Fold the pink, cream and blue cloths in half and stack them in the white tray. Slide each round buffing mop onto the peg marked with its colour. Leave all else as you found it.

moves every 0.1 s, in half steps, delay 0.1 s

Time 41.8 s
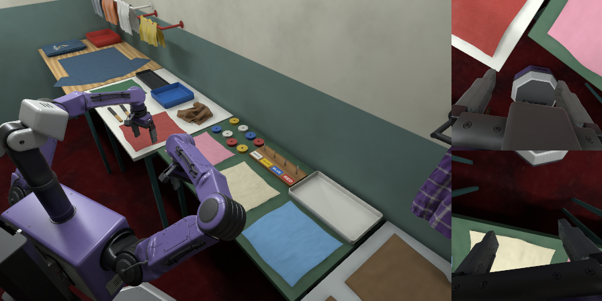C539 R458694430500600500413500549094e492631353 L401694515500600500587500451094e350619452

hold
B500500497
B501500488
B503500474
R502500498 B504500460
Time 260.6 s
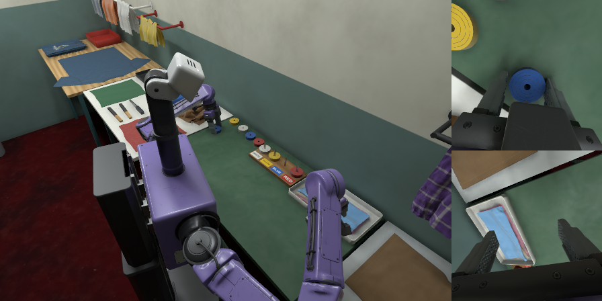C539 R570678382528594520415534459093e530651294 L481719566520598492460500409059e404684522

hold
L500500500500500500497
hold
hold
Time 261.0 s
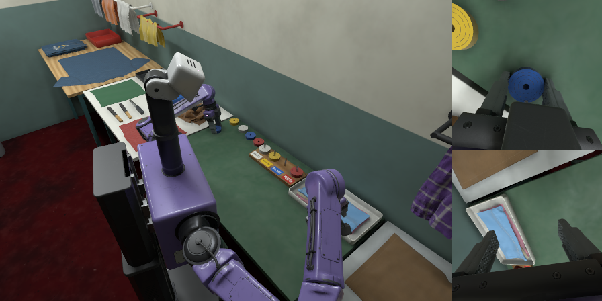C539 R570678382528594520415534459093e530651294 L481719566520598492460500409053e404684522

hold
L500494498
L500488498
L500474500
L502462500
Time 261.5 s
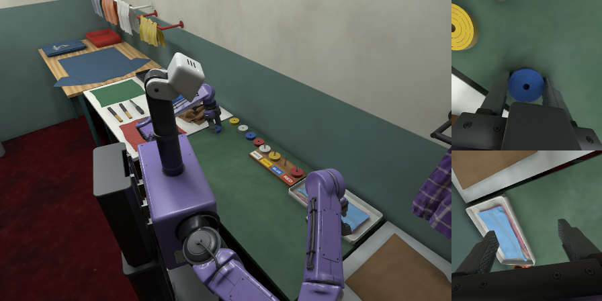C539 R570678382528594520415534459093e530651294 L481719566520598492460500408054e404684522

L506448495
L513438486
L529434471
L547434452
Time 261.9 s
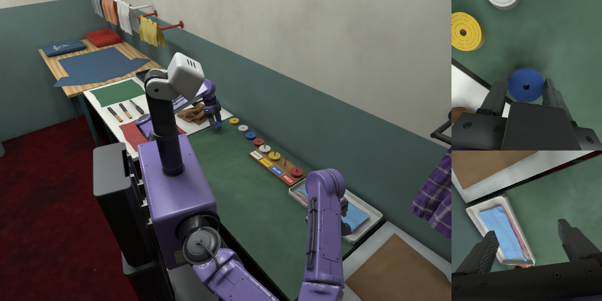C539 R570678382528594520415534459093e530651294 L482711565520598492460501408054e404681524

L565442434
L578450423
L585460416
L589468411
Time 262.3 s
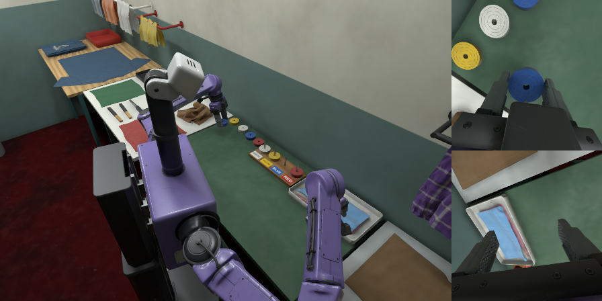C539 R570678382528594520415534459093e530651294 L489703558519598492460501408054e407675527

L590476409
L590480409
L590484409
L592486409
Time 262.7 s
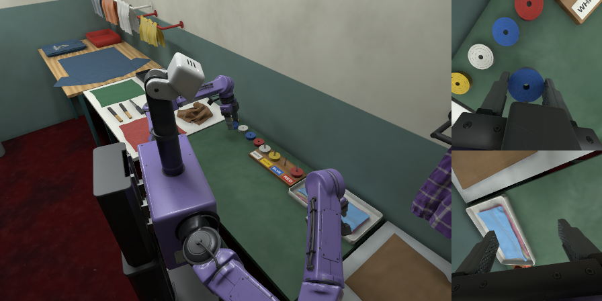C539 R570678382528594520415534459093e530651294 L505698543519598492460501408053e413667531

L592488409
L592490409
L592494409
L592496409
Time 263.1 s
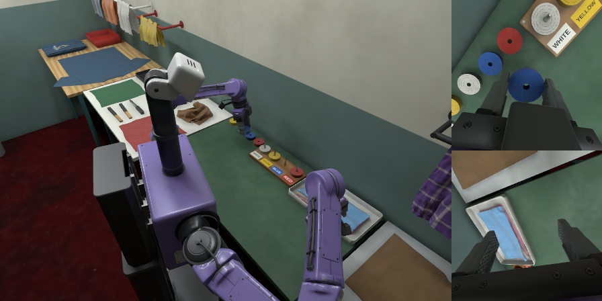C539 R570678382528594520415534459093e530651294 L519696529519598492460500408054e424656535

L592498409
L592498409
L592500409
L592502409
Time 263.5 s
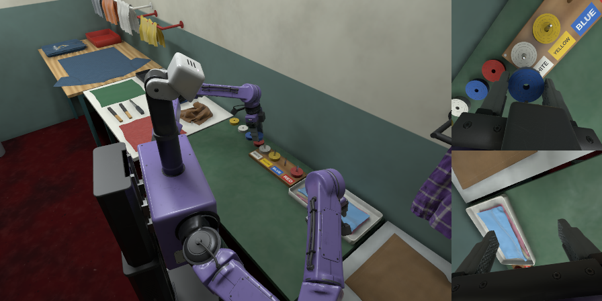C539 R570678382528594520415534459093e530651294 L532696515519598492460500408053e438644535

L591504411
L589506413
L582508420
L574508429
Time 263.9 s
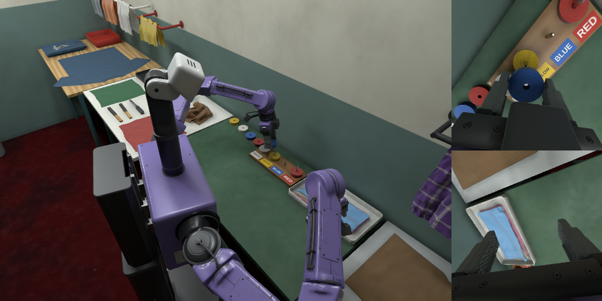C539 R570678382528594520415534459093e530651294 L546697502519598492460500408053e454636531

L563510438
L554510448
L545512457
L536512466
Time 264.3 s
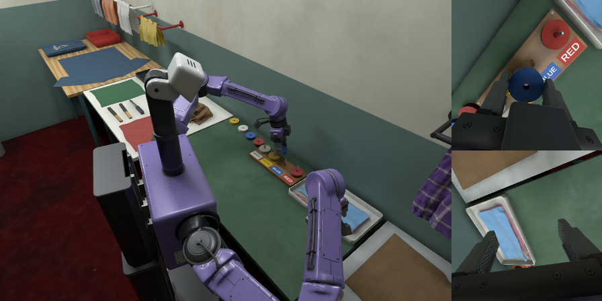C539 R570678382528594520415534459093e530651294 L556698492519598492460500408054e466632525

L526510477
L516508484
L509504493
hold
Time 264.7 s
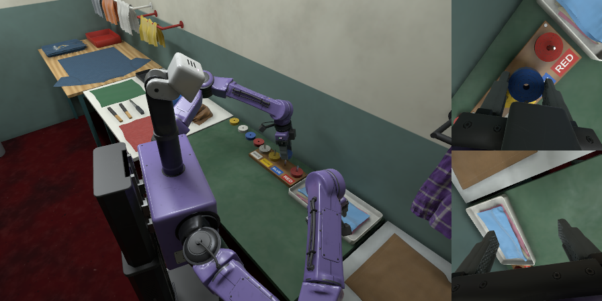C539 R570678382528594520415534459093e530651294 L560700488519598492460500408054e472631522

hold
hold
L500504500
L500506500
L500510500
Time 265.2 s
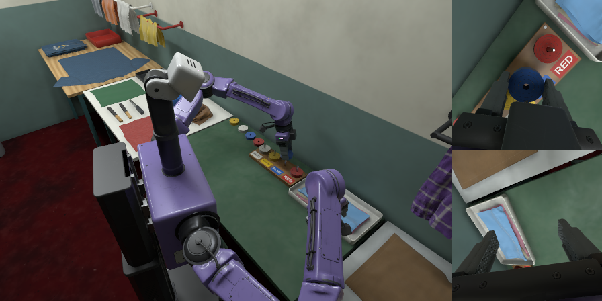C539 R570678382528594520415534459093e530651294 L560700488520598492460500408054e472631522

L500512500
L500516500
L500518500e503514506
L500520500
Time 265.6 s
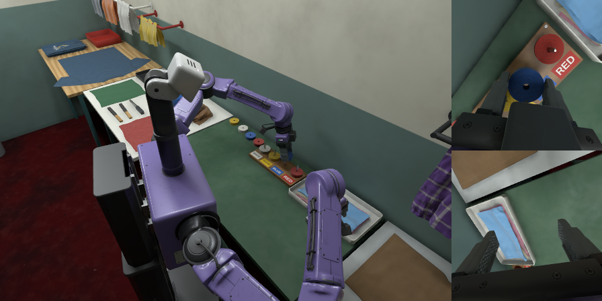C539 R570678382528594520415534459093e530651294 L560702488519598492460500408054e473632522

L500520500
L500522500
L500524500
L500526500
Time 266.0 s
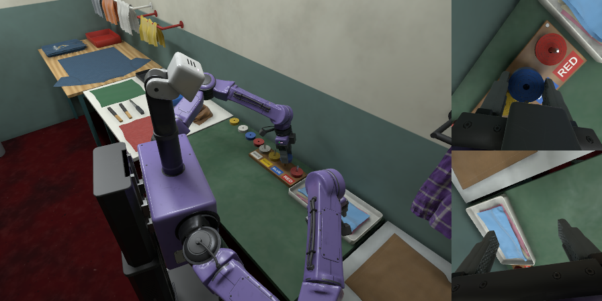C539 R570678382528594520415534459093e530651294 L560706488519598492460500408054e473634523

L500526500
L500528500
L498528500
L498528500
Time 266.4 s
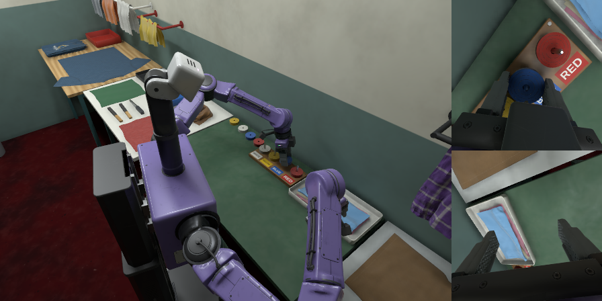C539 R570678382528594520415534459093e530651294 L560710488519598492460500408053e474635523

L500526500
L500522500
L500518500
hold
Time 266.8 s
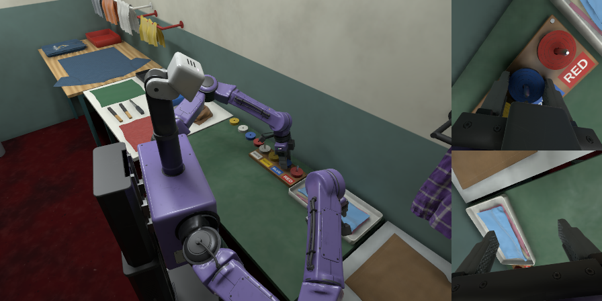C539 R570678382528594520415534459093e530651294 L560714488519598492460500408053e475636523

hold
hold
hold
L500500500500500500513
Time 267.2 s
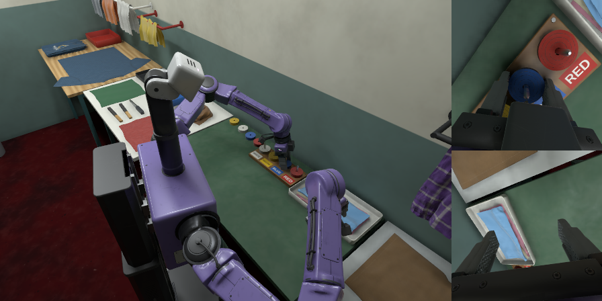C539 R570678382528594520415534459093e530651294 L560715488520598492460500408053e475637523

hold
hold
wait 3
L500494500
L500486500
